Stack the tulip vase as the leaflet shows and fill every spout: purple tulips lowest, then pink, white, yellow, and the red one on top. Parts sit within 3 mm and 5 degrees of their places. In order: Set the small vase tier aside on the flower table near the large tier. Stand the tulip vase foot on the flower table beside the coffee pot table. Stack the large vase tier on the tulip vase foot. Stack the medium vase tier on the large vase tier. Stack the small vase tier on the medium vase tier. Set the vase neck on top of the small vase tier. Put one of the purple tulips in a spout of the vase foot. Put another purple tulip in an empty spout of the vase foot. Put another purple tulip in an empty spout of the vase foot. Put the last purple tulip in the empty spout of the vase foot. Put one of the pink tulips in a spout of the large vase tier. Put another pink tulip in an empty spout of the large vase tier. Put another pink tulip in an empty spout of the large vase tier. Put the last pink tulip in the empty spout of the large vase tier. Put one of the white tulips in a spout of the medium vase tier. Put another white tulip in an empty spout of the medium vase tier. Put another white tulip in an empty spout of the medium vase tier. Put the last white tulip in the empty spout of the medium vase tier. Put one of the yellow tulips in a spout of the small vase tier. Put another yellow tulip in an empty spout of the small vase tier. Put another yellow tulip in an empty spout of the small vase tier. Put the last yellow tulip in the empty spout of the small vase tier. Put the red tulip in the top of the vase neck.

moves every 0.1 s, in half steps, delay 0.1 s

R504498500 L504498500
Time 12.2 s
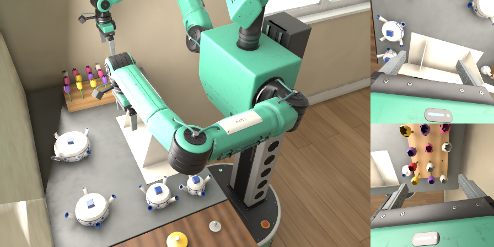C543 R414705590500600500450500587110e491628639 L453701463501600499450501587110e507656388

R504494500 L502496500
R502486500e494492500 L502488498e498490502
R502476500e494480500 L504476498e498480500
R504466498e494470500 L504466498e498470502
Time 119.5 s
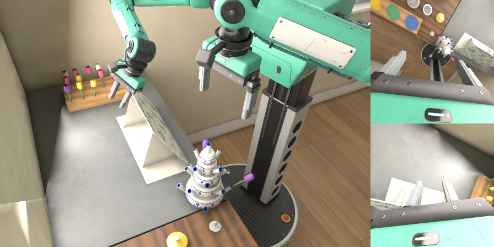C543 R440690475454587486426471560041e441634570 L523616385500600500432500574110e610583359

R429508584490526500500
R433510585490526500500
R435510585489524502500
R437510586489524502500
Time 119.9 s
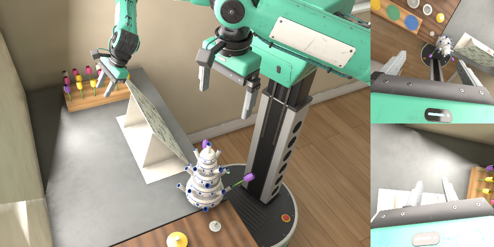C543 R425693493452587488439477576041e448630590 L522616385500600500432500574110e610583359

R437512586488524499500
R438514588488524499500
R440518589490522500500
R441520587489522502500
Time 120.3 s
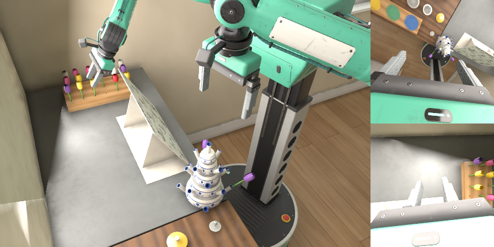C543 R410696512450586489453484587041e457625605 L522616385500600500432500574110e610583359

R441526587489522502500
R441530585489522502500
R442536583490522500500
R445544579490520500500
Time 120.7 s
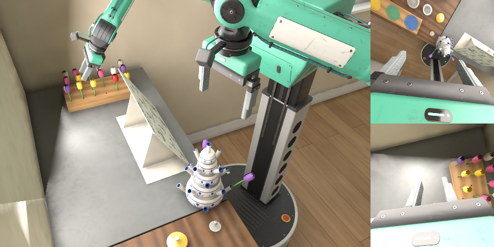C543 R397702530448585490468491594041e464621613 L522616385500600500432500574110e609583359

R445550576489520502500
R449558570491518502500
R450564564491516502500
R457564554494512501500
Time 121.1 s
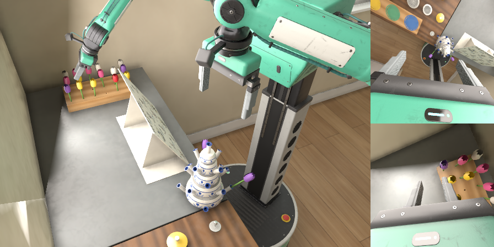C543 R385715546447584492481498598041e466621614 L522616385500600500432500574110e609583359

R466560541498508501500
R477548528
R487532513
R494514507500500500500
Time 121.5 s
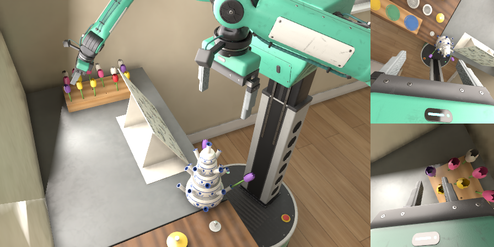C543 R377727554446584492486500599041e463625611 L522616385500600500432500574110e610583359

hold
hold
hold
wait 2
R505496497
